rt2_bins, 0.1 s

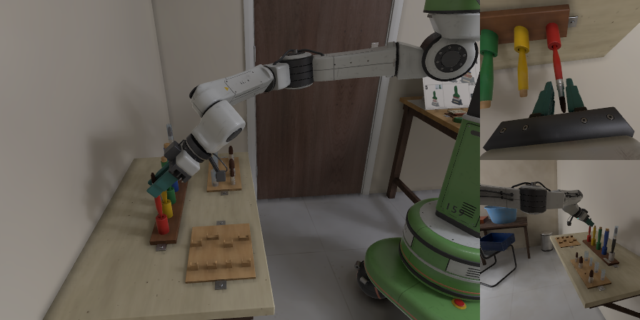R 1067 -161 147, 74 -23 -63, 29 96 -1, 26. Camera 1158 489 526, -39 -80 -46, -89 46 -4

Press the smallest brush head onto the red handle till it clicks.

0 128 128 129 128 128 128 185
